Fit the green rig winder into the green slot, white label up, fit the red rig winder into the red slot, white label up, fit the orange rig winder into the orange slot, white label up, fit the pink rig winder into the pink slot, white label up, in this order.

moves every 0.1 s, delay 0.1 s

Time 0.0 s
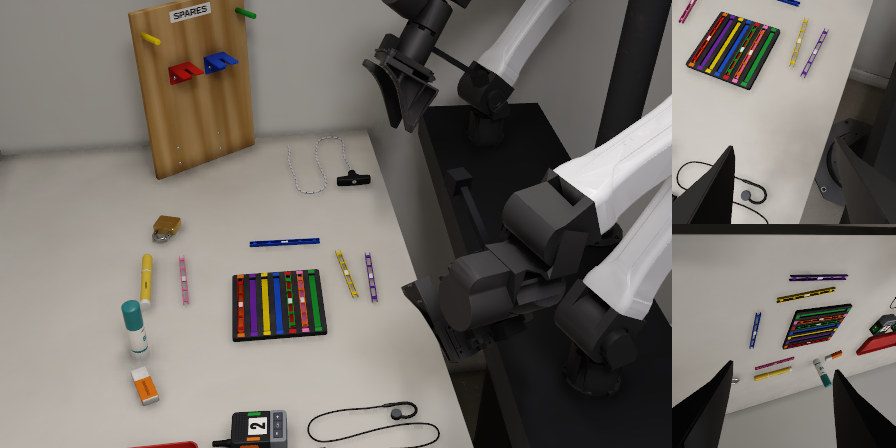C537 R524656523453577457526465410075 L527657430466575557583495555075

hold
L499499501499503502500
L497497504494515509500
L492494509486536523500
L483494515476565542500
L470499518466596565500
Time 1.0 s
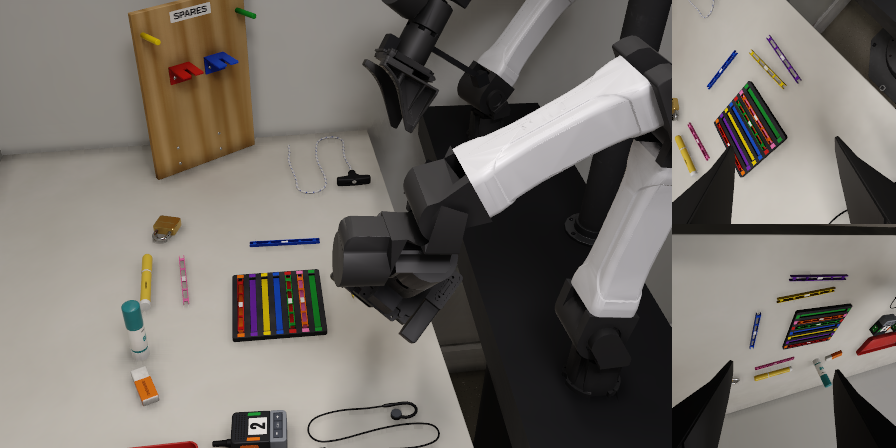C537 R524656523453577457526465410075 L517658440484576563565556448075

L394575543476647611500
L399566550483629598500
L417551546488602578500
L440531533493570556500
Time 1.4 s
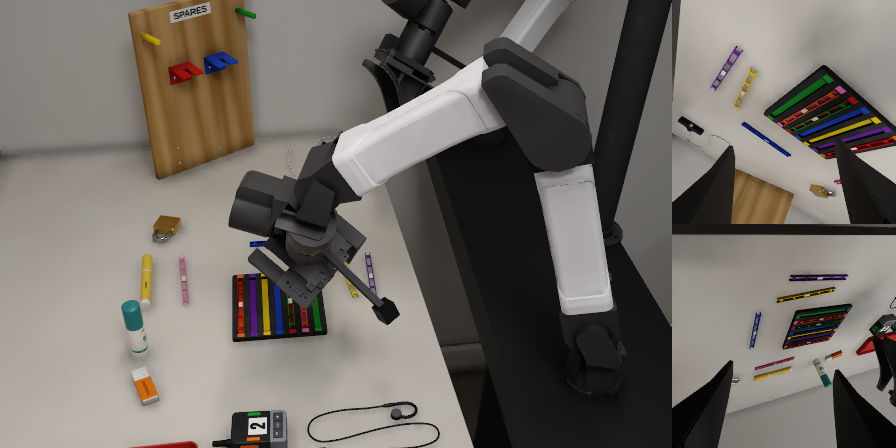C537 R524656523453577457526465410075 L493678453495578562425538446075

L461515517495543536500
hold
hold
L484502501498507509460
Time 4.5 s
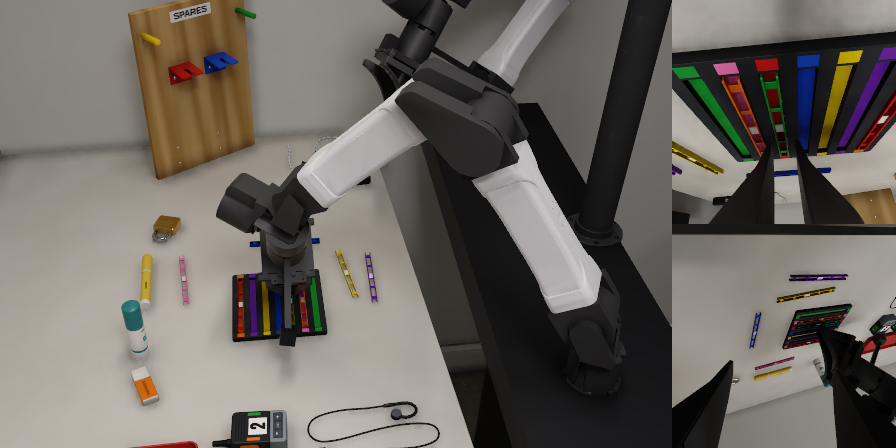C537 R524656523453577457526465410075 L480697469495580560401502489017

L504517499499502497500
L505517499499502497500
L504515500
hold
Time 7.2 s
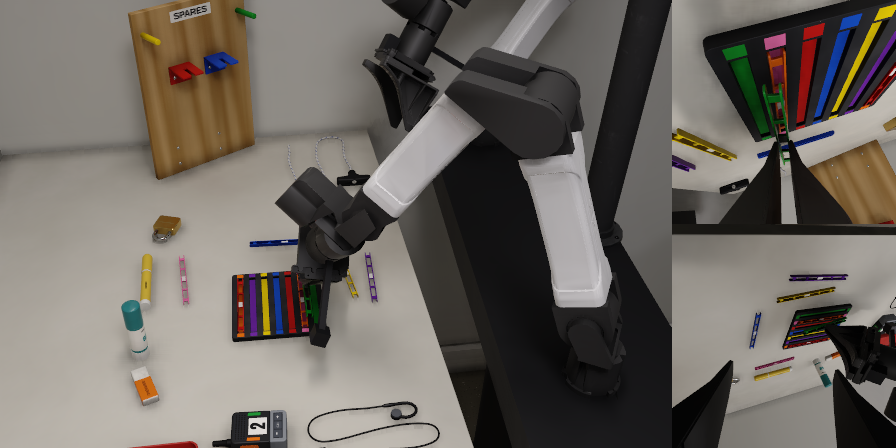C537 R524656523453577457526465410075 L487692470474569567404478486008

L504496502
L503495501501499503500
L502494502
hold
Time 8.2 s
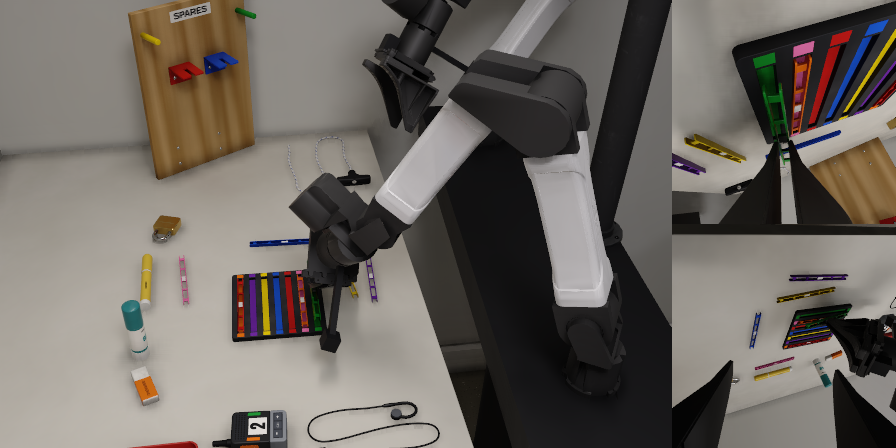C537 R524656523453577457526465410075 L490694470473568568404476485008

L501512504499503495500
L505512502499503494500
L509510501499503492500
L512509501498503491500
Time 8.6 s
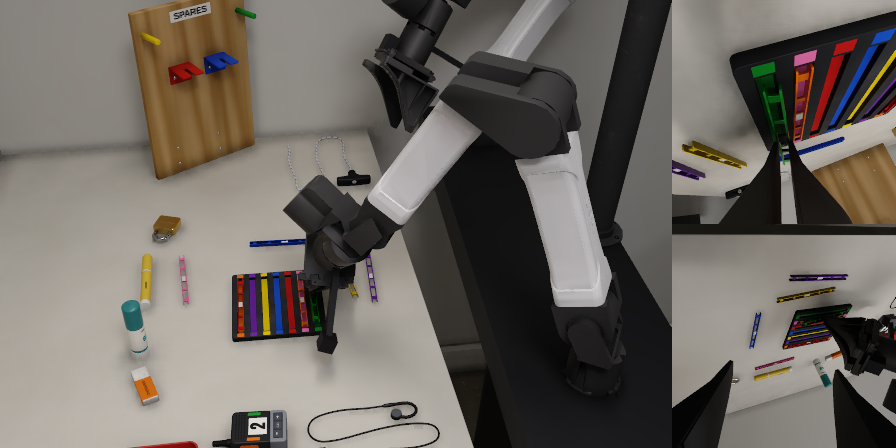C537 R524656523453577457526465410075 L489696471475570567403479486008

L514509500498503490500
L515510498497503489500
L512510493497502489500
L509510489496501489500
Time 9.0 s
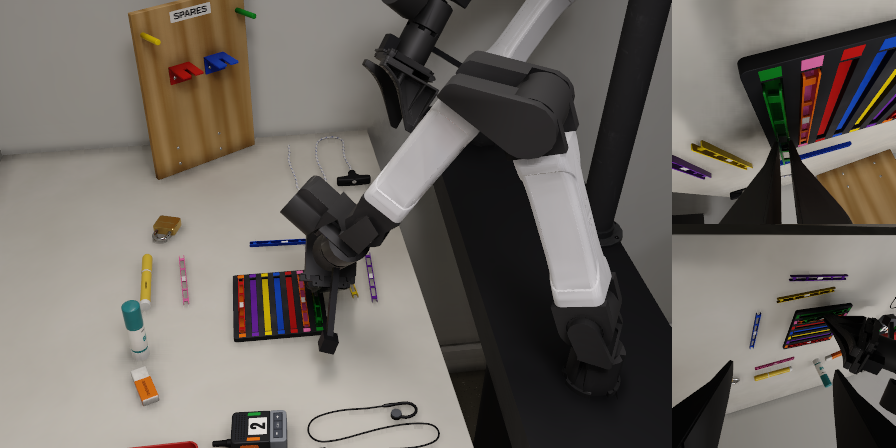C537 R524656523453577457526465410075 L491697470479572566402483488008

L508510489496501488500
L508511489495501486500
L508512491494501485500
L508512493494501484500
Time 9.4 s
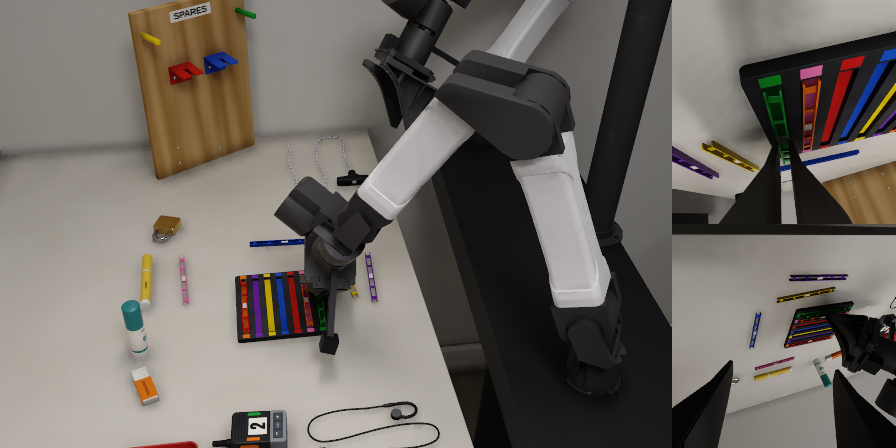C537 R524656523453577457526465410075 L492697469484575565401489488008

L507511494494501484500
L505510496494501486500
L501509498496501489500
L497507499498501494500
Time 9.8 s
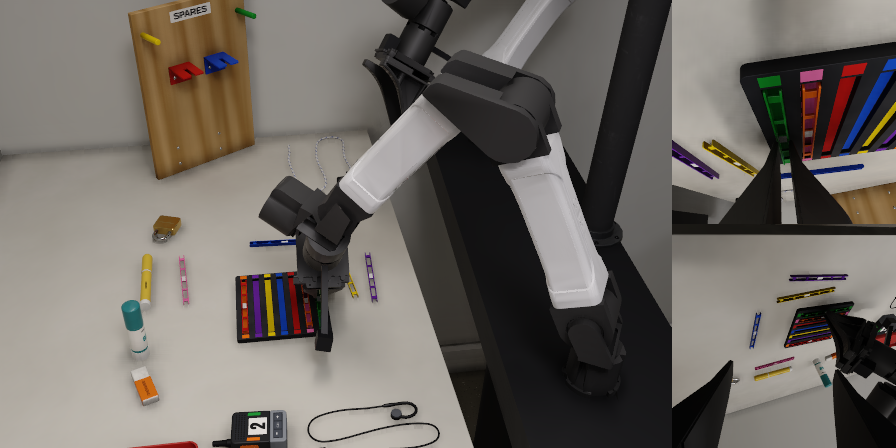C537 R524656523453577457526465410075 L491698469492578562401499489008

L496506500
hold
hold
hold
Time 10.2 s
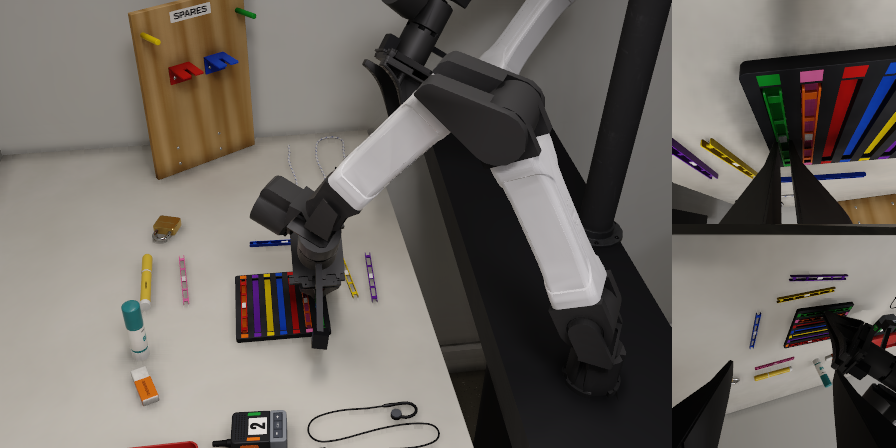C537 R524656523453577457526465410075 L491699469496580560401503489008

L497505498500500499510
hold
hold
hold
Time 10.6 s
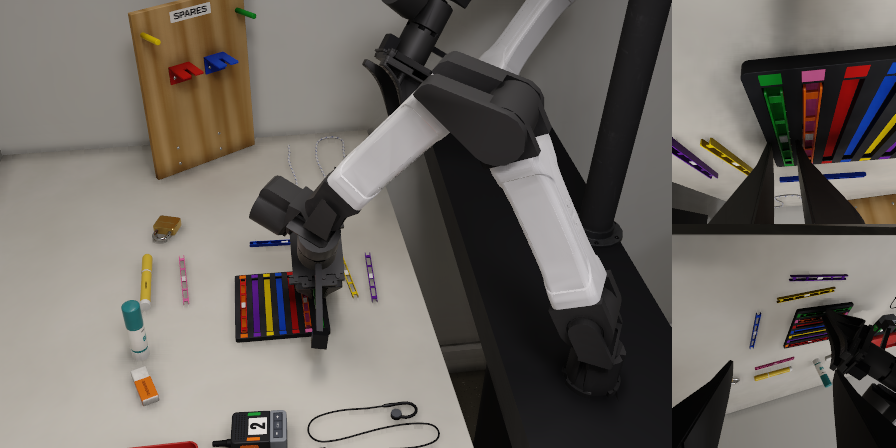C537 R524656523453577457526465410075 L491699469496580560401503489018

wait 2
L494494501501500502500
L492483503502500503500
L494478502501500502500
L497476500500501500500
L497480498500502497500
L494484496500503495500
L479487495501503495500
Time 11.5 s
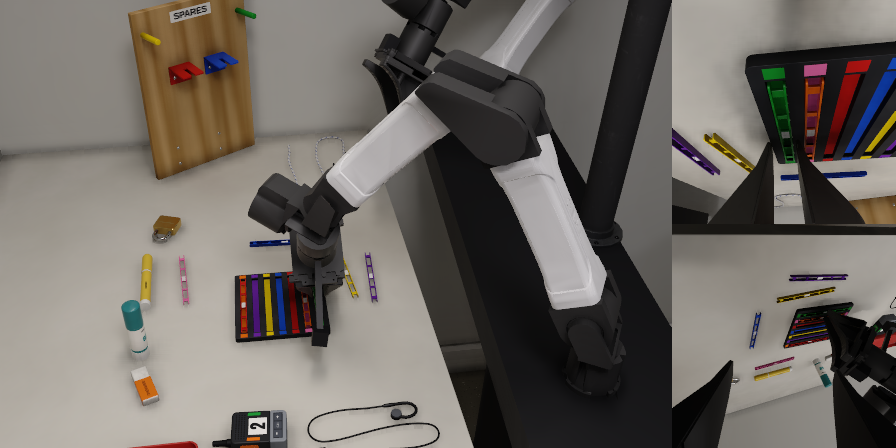C537 R524656523453577457526465410075 L491697469497580560401505489018

L463490493502502496500
L450497492502501497500
L445505491502500498500
L452510491502500498500
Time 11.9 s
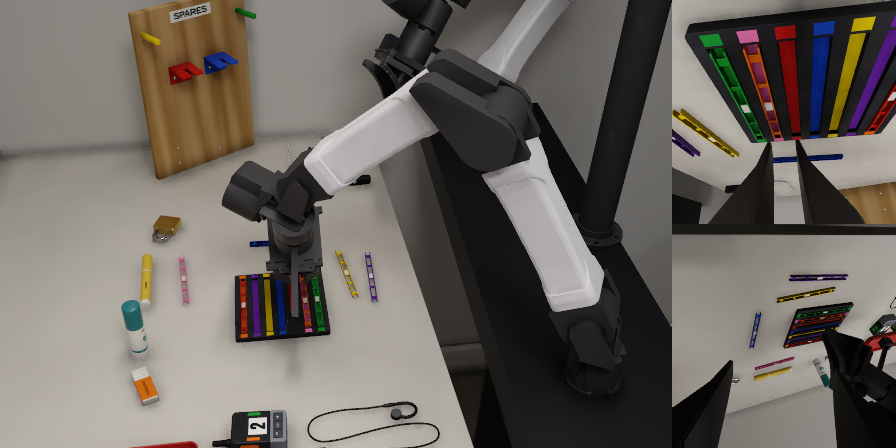C537 R524656523453577457526465410075 L481691469497579561401504490018

L460513494502500499500
L472514496
L481515498502501498500
L489515499
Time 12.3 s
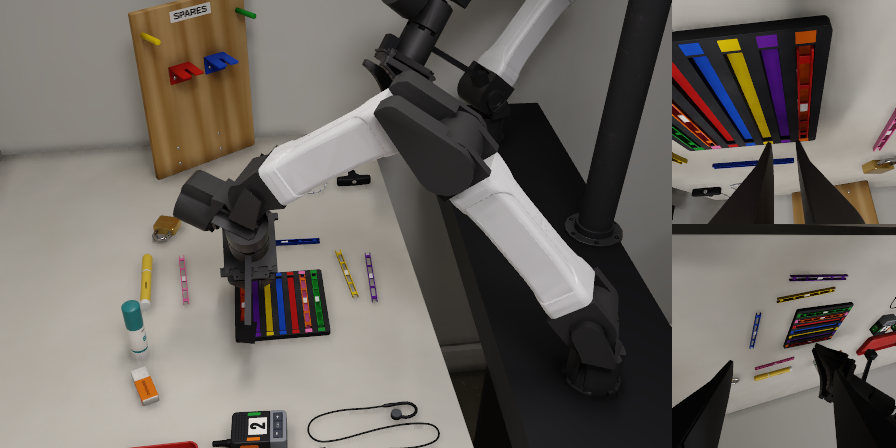C537 R524656523453577457526465410075 L466693467495578562401502489018

L494514498
L497512498501500498500
L498510497
L498508498
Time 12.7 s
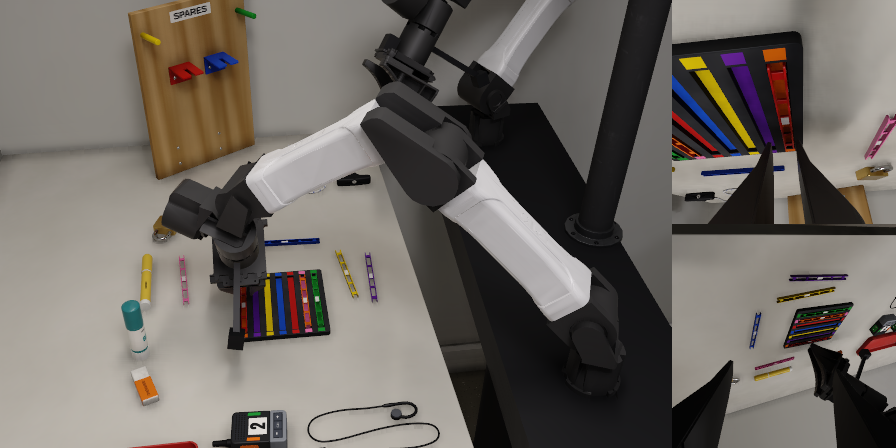C537 R524656523453577457526465410075 L463696467495578562401503489018

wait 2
L496512498499499500500
L494517497497499501500
L495520497
L496522497497499500500
L498522497497499499500
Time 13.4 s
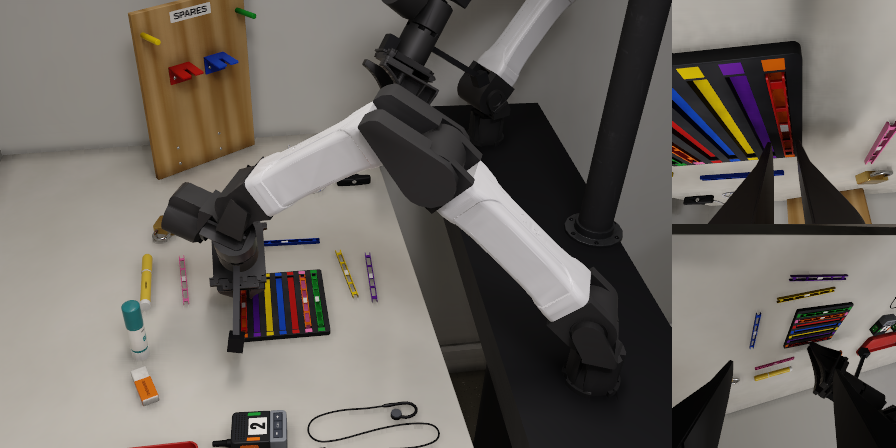C537 R524656523453577457526465410075 L463697467495579562401502489018

L500522496497499498500
L501519496
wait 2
L501518497498499498482
hold
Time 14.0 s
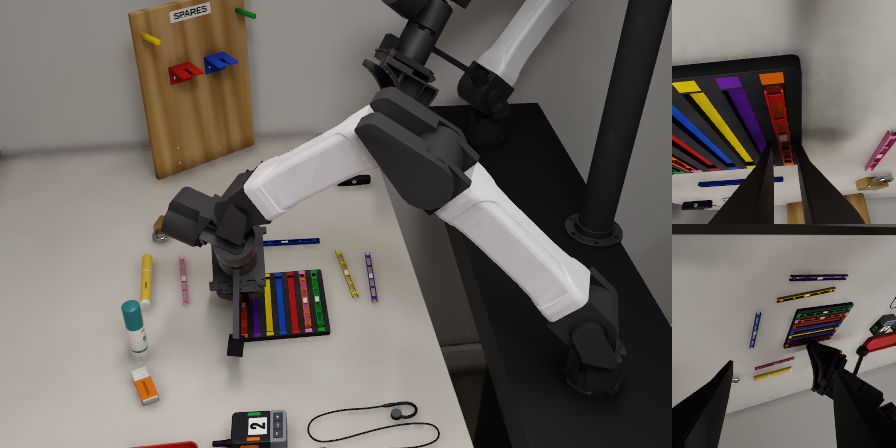C537 R524656523453577457526465410075 L463699466495579561401503489018

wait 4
L497497499499499501500
L493479502501500504500
L493471502
L493466503501499505500
L490462508503499511500
L487458515506498518500
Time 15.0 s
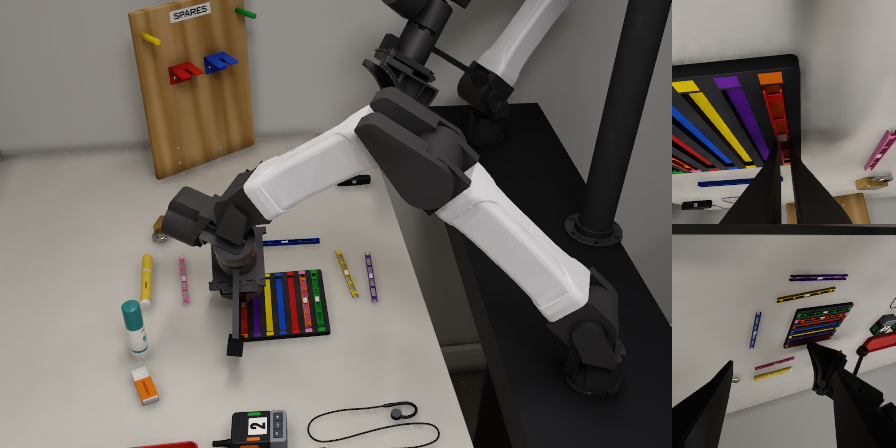C537 R524656523453577457526465410075 L463698467495579561401502489008

L493457517509497525500
L505462518510497528500
L519472516510497527500
L526480513509498524500
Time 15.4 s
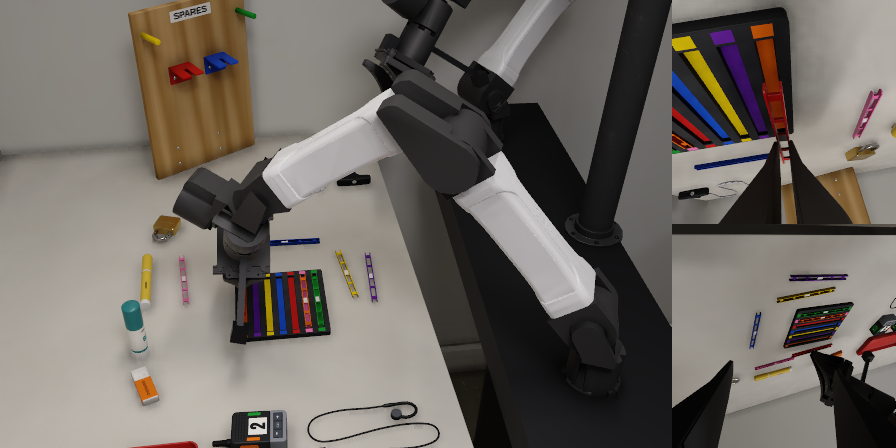C537 R524656523453577457526465410075 L464691468485575565401491487008

L525486510
L521491507
L515493505
L511494504
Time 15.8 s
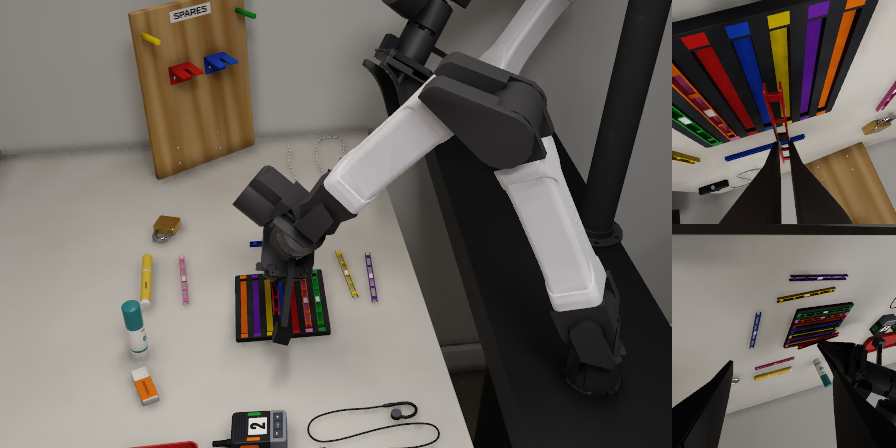C537 R524656523453577457526465410075 L476691470476569568403479486008

L507495503
L505495503502499506500
L503494503
L502494503501499504500
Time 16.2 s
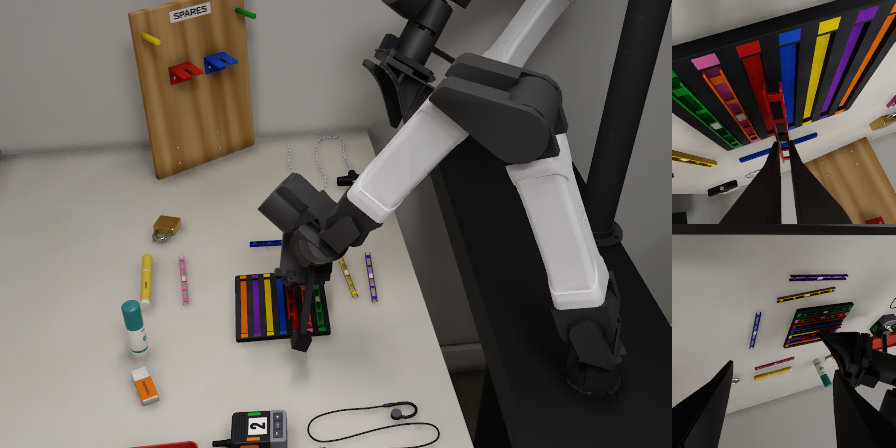C537 R524656523453577457526465410075 L481693470473567569404476485008

L501493503501499503500
hold
hold
hold
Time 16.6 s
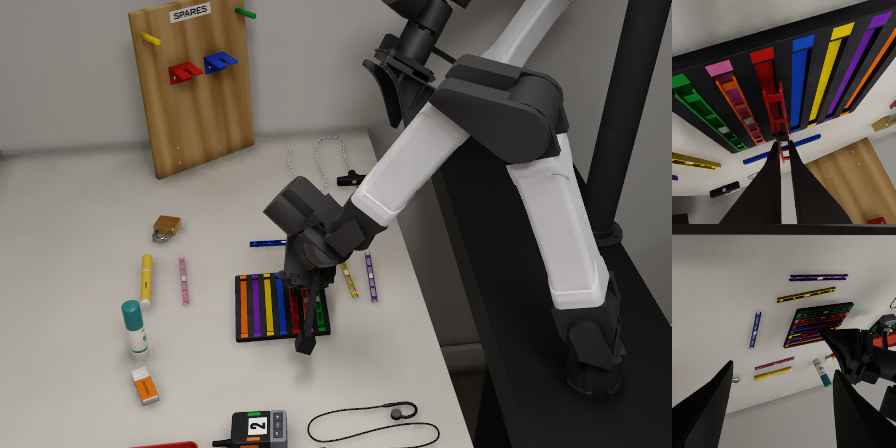C537 R524656523453577457526465410075 L481694470472567569404475485008

L497499500500499500500
L495507497499499498500
L495511497499498496500
L495513497
L499515499499500495500
L503513499499501494500
L507510498499502492500
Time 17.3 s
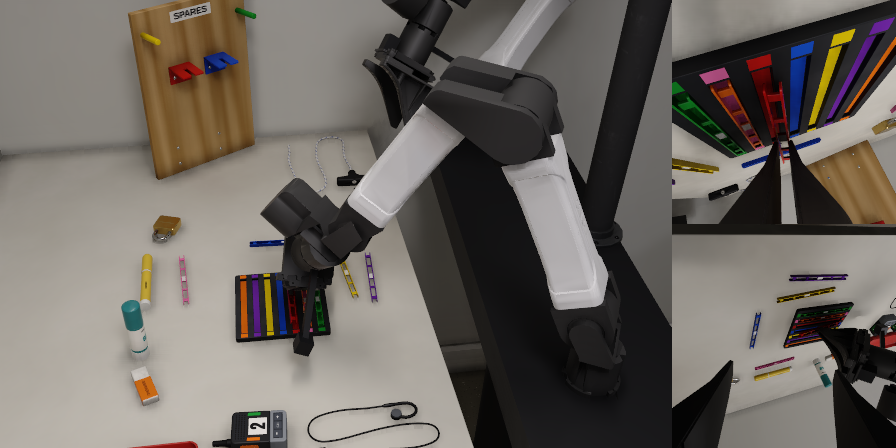C537 R524656523453577457526465410075 L481695470473567569404477485008

L509509498499502490500
L511510497498502489500
L512510496498502489500
L511511493497501489500
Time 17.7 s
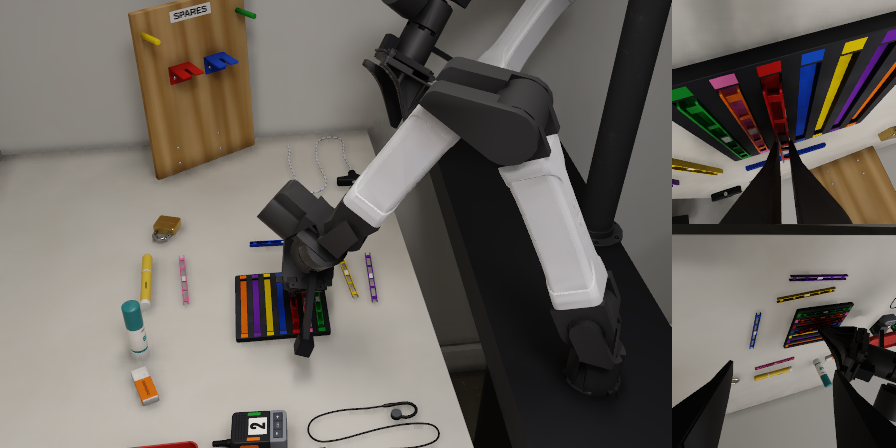C537 R524656523453577457526465410075 L482696470476569568403481486008

L510511490496501489500
L509512490496501488500
L509513490495501486500
L509514492495501484500
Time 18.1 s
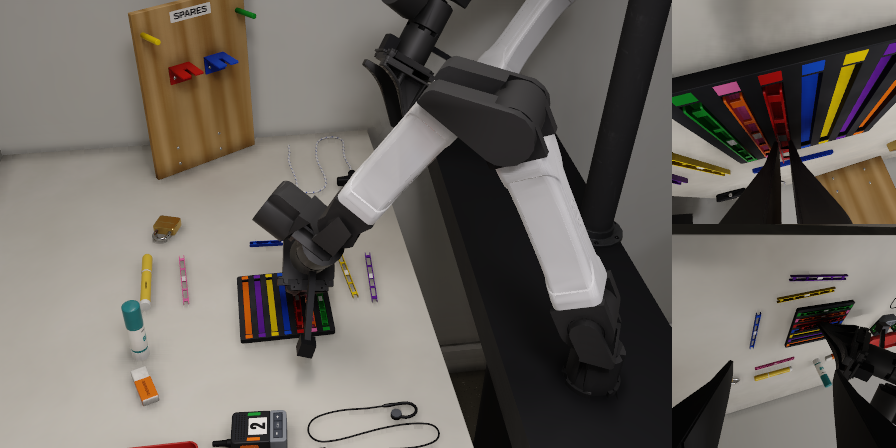C537 R524656523453577457526465410075 L483697469481572567402486487008

L509514493494501483500
L508513494494501483500
L506512495494501484500
L501510497496501489500
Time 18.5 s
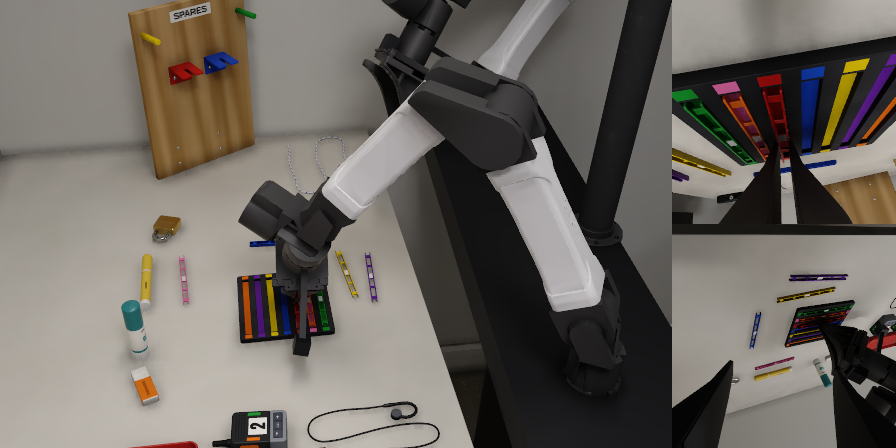C537 R524656523453577457526465410075 L483698468488576564401495487008

L496508499498501493500
L495507499
hold
hold
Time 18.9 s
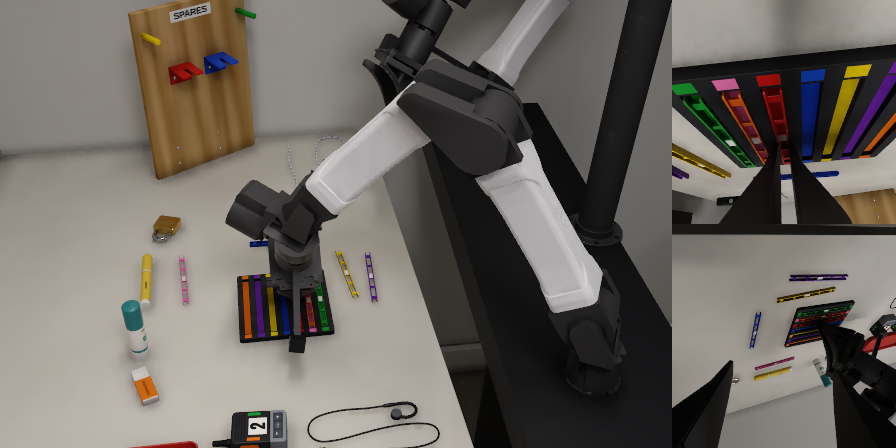C537 R524656523453577457526465410075 L482699469494578562401502488008

hold
L499506498500500499510
hold
hold
